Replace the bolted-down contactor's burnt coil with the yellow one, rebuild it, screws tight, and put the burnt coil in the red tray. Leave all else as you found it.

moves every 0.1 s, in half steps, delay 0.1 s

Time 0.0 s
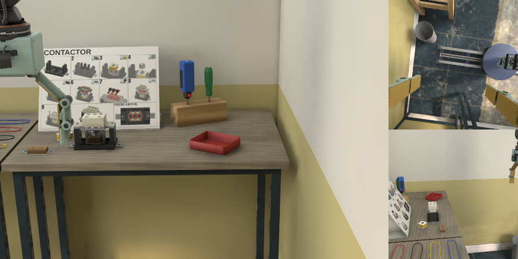C519 R405610551500600500400500501176e338428540

hold
B500498502
B500494506
B500487511
B500479517
B499472523
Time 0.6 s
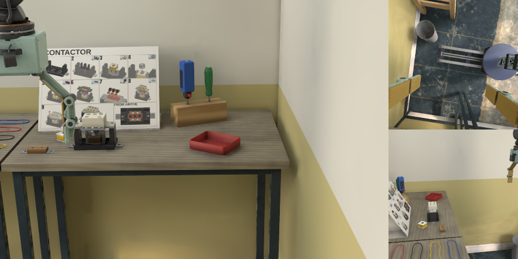C519 R409610555500600500400500498176e342428543

B499466529
B498460534
B496453539
B495447544
B493443548
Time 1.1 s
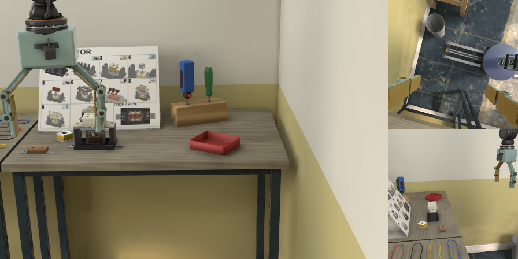C519 R425610574500600500401500486176e360428554

B490439551
B487435553
B484431556
B480429559
B477429559
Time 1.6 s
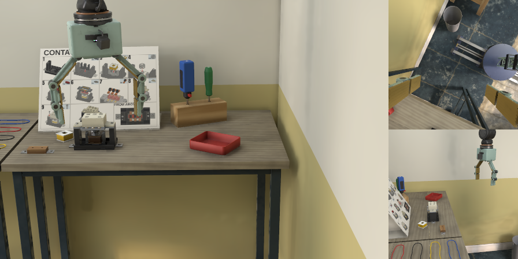C519 R446610602500600499406500467176e387428569

B474429560
B471430560
B468432560
B466436558
B464439557
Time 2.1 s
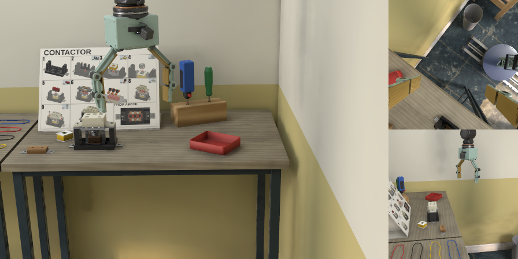C519 R462610626500600499414500449176e408428581

B463443554
B464448551
B465454548
B466460544
B469464539
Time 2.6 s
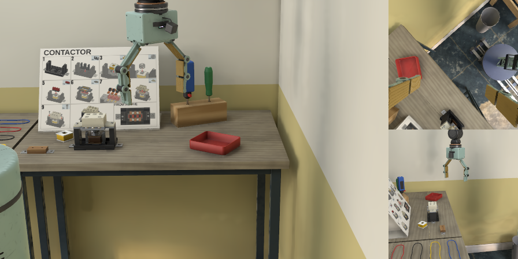C519 R474610646500600499426500433176e432429594

B472469534
B475476530
B480481525
B485485518
B489490512
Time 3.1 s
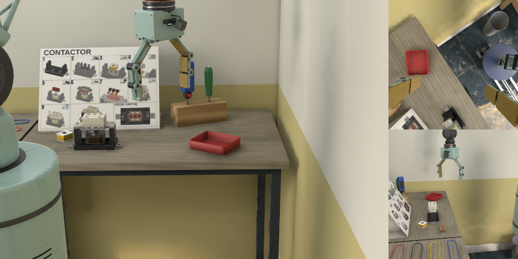C519 R477610656500600500433500426176e441428598

B494495506
hold
hold
hold
hold
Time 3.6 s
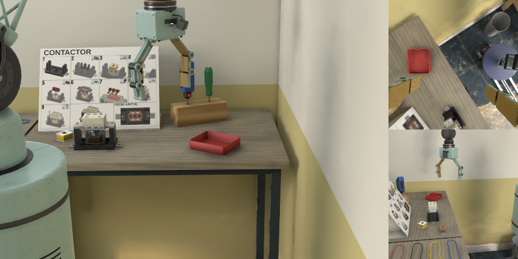C519 R478610656500600500434500425176e442428599

R505494527499490502460
R510486556501480503460
R514482587501472504460
R515476603500466506460
R517476614502462507460
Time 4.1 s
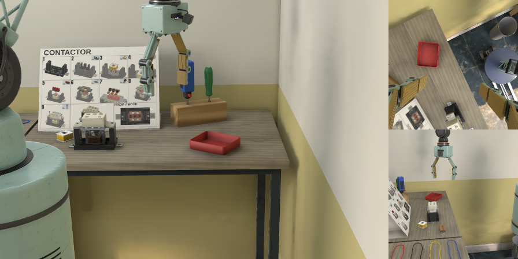C519 R480607668498600500446498416143e443431603

R517476614504462508460
R518476612504462506460
R517476614504462506465
R515478613506462506500
R518478612506462506500
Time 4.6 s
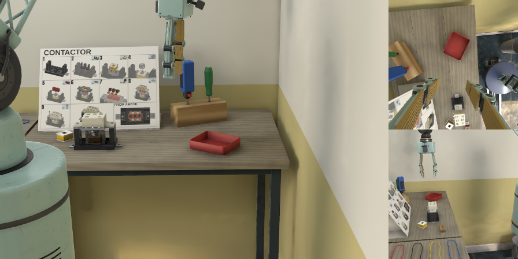C519 R485599701491600497482495402072e447445620

R518478612506462506500
R519480615506462506500
R517484614506462506500
R517490616506462506500
R517496614504464506500
